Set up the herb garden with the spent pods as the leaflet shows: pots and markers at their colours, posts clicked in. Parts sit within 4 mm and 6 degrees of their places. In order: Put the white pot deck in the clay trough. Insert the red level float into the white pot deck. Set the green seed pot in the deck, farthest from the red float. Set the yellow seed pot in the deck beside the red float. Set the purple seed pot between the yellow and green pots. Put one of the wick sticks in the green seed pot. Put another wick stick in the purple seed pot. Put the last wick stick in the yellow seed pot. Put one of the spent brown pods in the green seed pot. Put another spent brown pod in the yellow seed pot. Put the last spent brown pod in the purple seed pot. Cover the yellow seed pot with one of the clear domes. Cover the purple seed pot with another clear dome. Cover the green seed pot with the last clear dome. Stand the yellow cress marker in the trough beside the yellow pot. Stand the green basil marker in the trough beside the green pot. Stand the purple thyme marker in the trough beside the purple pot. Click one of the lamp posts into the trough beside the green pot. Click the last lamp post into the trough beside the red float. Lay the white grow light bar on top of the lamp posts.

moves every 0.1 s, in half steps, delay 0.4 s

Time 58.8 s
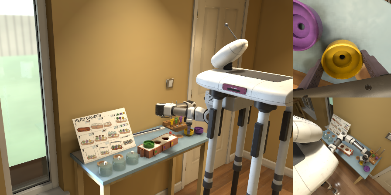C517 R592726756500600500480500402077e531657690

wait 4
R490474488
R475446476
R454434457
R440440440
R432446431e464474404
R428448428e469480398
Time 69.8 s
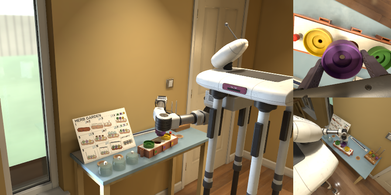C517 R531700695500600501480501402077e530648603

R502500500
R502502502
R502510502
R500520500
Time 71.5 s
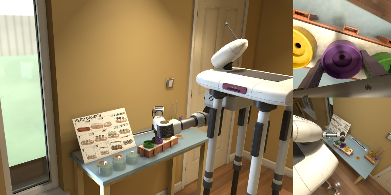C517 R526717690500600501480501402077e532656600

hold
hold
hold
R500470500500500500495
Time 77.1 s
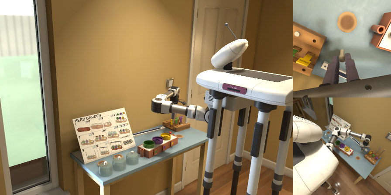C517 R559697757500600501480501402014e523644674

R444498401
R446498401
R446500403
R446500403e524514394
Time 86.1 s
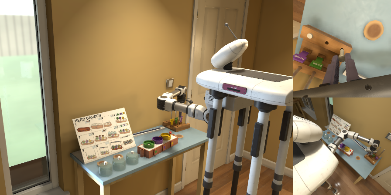C517 R573699773499600502479502402014e534646695

R444496399e474508389
R444496401
R444500399
R444500399
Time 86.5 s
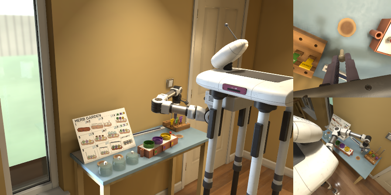C517 R562696753499600501479501402014e524644674

R444500401
R446502401
R446504401
R444506401
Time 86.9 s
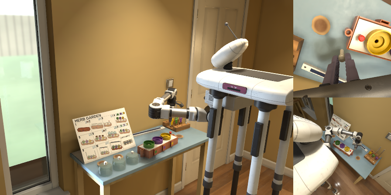C517 R551695734500600501479501402014e519646650

R444508401e536516396
R448512405e539518401
R457520421e538520421
R468524443
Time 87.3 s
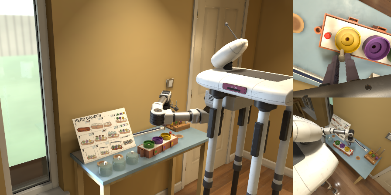C517 R538696711500600501479501402014e521647625

R482516469
R494510489
hold
hold
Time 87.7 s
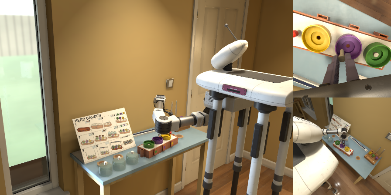C517 R528699693500600501479501402014e529651605

R500514500
R500530500
R500538500
R500536500
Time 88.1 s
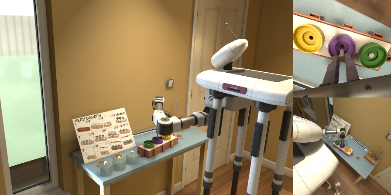C517 R526700691500600500479500402014e531652601

R500536500
R500536500
R500536500
R500532500
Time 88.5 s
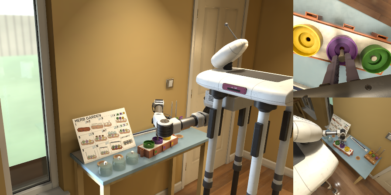C517 R526706691500600500479500402014e531654601

R500520500
hold
hold
hold
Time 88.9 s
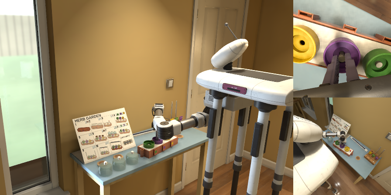C517 R526714691500600500479500402014e532658600

R500500500500500500510
hold
hold
hold
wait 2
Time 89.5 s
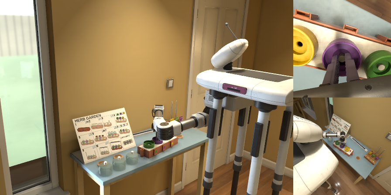C517 R526715691500600501479501402014e532659600

R500470502
R503438507500500500507
R517422525e482468528
R531428549500500500509
R542446571
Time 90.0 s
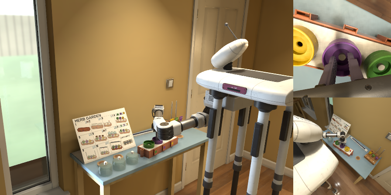C517 R526715691500600501479501402024e532659600

R550464582500500500504
R555480589
R555492591
R555500593500500498500
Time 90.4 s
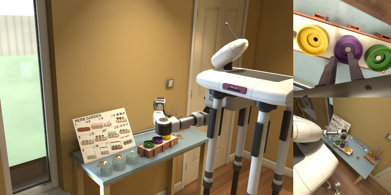C517 R528703694500600501479501402024e528653606

R555506591
R555510591
R555512591e496506609
R557512592e502506609
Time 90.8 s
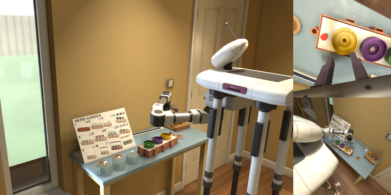C517 R541696714499600500479500402035e521648626

R557516592e508504606
R555516591e518506606
R555518591
R555520591
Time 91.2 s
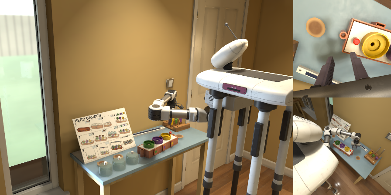C517 R551698730500600500479500402035e519647649

R553520589
R553520589
R553520589
R555522591
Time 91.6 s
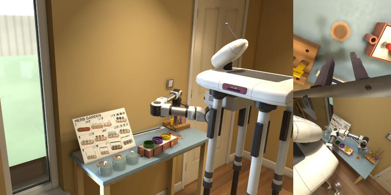C517 R563701749500600500479500402035e523649672

R555526591
R553528589
R550532584
R540534569
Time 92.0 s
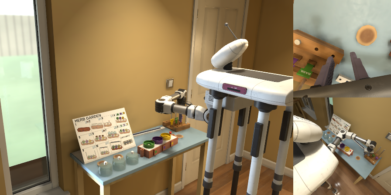C517 R575705768500600500479500402035e532650692

R529532549
R512520526
R503508509
hold
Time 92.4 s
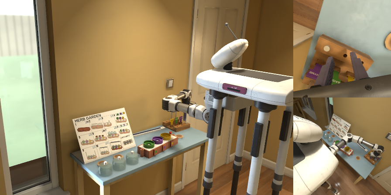C517 R588711789500600500479501402035e545652709

hold
R500500500
R500504500
R500518500
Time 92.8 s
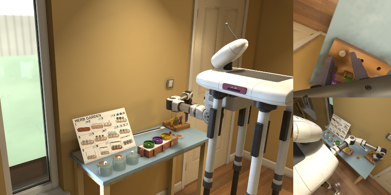C517 R592715796500600501479501402035e551654715

R500534500500500500487
R500532500e504522503
R500518500e502516500
hold
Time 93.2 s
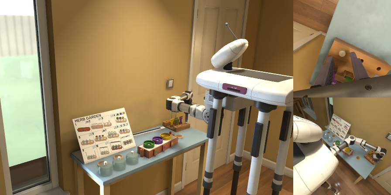C517 R592716796500600501479501402035e551654715

R500500500
hold
R500500500500500500478
hold
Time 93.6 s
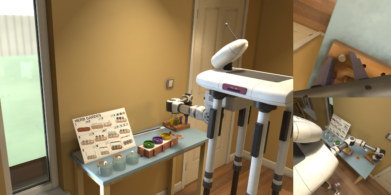C517 R592721796500600501479501402027e551658715

R500500500
hold
hold
hold
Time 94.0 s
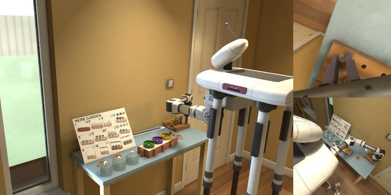C517 R592721796500600501479501402015e551658714

R500474500
R500448500
R498432498
R496430489
R481428467
R465432438
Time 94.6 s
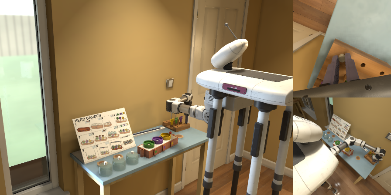C517 R592720796500600501479501402014e551657714

R452446416
R448462405
R444478401
R442484398e441506406
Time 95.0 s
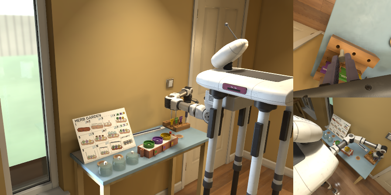C517 R590705793500600502479502402014e548649712

R443490396e446508399
R443494396
R445498397
R442498398
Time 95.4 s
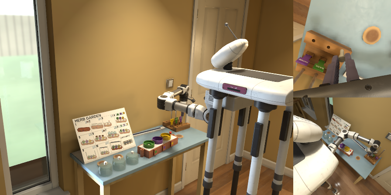C517 R578696771500600502479502402014e534645695

R442502398
R443502396
R445504397
R444506399e500518381
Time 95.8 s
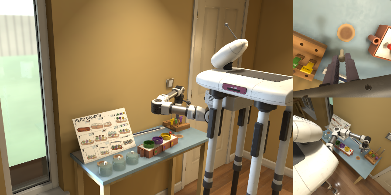C517 R566695750500600501479501402014e523646674

R444508401
R446512403
R456520418
R467526440
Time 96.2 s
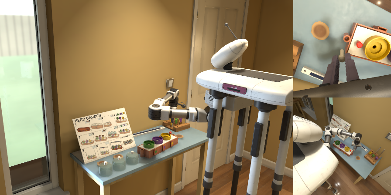C517 R554695729500600501479501402014e519647649

R482520469
hold
hold
hold
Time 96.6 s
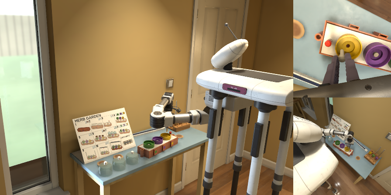C517 R543699711500600501479501402014e521651625

R498514500
R498530500
R500538500500500502500
R500536500
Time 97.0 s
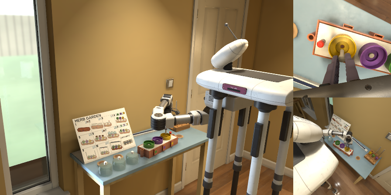C517 R542700708500600500479500402014e523652620

R500536500
R500536500
R500536500
R500532500
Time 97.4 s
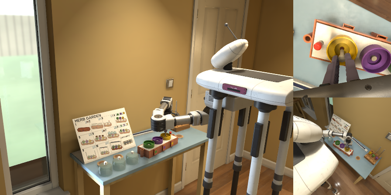C517 R542706708499600500479500402014e523655620

R500520500
hold
hold
hold
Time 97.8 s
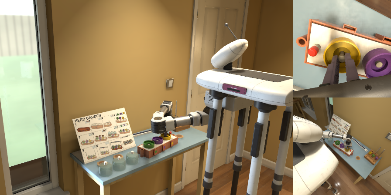C517 R542713708499600500479500402014e523658620

R500500500500500500510
hold
hold
hold
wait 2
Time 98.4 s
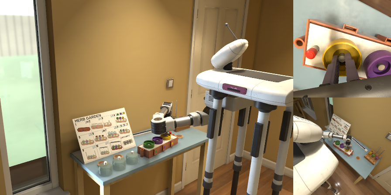C517 R542716708499600500479500402014e524659620

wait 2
R500468500500500500510e499492504
R503434505500500500540
R515416520500500500540
R531420539500500500540
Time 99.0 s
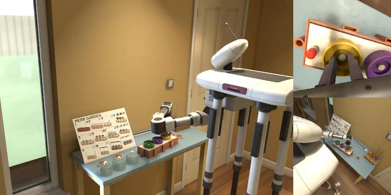C517 R542716708499600500479500402024e524659620

R547454562500500498540
R559494578500500498536
R564528584
R564544584
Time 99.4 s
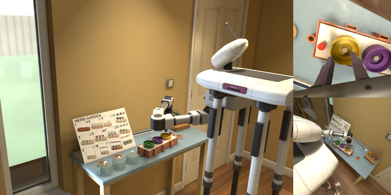C517 R543705710499600501479500402035e522654622

R561554580e503528604
R557560575e508536594
R554568571e515538589
R549572564e517538575
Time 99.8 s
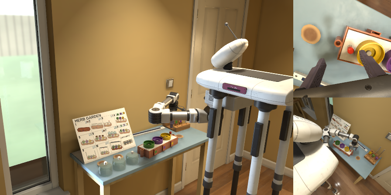C517 R556702726500600500479500402080e519651642

R536572544
R520564525
R506538511
R502514502
